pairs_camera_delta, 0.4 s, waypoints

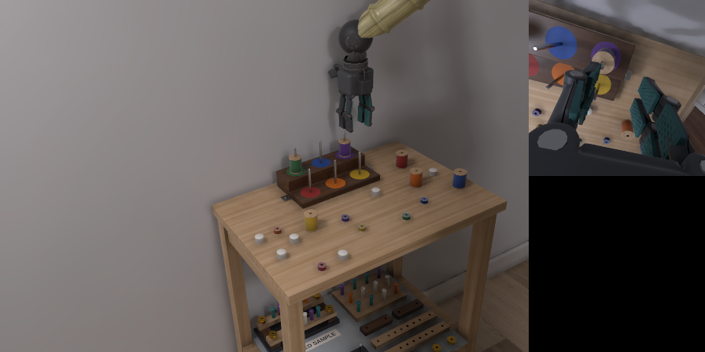R 249 -152 1457, 8 86 50, 88 -30 37, 50. Base. Camera 776, -8 -86 -50

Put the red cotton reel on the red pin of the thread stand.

position x=+132 y=+53 z=+30 rotation rx=-0.2 ry=+0.1 rz=-0.1 | base forward=+0 left=+0 turn_left=+0.0
